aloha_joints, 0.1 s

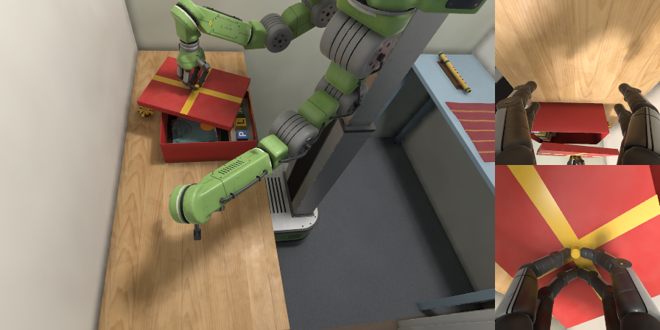R joints -14 -29 80 63 116 152 91, 437 -111 184, 0 -1 -100, 78 63 0, 10, tips 18 -15 145, 18 11 145, -18 5 146, -18 -5 145. L joints 35 -15 76 36 145 144 -86, 433 335 130, 0 -43 -90, 100 0 0, 125, tips 18 71 147, 18 -70 147, -18 -70 147, -18 70 147. Torso joints 782. Base. Camera 399 689 894, -14 -52 -84, -99 11 10
[0.607, -0.260, 1.322, 0.634, 2.530, 2.515, -1.509, 0.99, 0.018, 0.071, 0.147, 0.018, -0.070, 0.147, -0.018, -0.070, 0.147, -0.018, 0.070, 0.147, -0.241, -0.501, 1.392, 1.106, 2.027, 2.651, 1.594, 0.08, 0.018, -0.015, 0.145, 0.018, 0.011, 0.145, -0.018, 0.005, 0.146, -0.018, -0.005, 0.145, 0.782, 0.000, 0.000, 0.000]

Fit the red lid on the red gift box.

[0.607, -0.260, 1.322, 0.634, 2.530, 2.515, -1.509, 0.99, 0.018, 0.070, 0.147, 0.018, -0.070, 0.147, -0.018, -0.070, 0.147, -0.018, 0.070, 0.147, -0.296, -0.491, 1.385, 1.103, 2.044, 2.640, 1.557, 0.00, 0.018, -0.003, 0.140, 0.018, -0.008, 0.135, -0.018, -0.018, 0.133, -0.018, 0.017, 0.133, 0.782, 0.000, 0.000, 0.000]
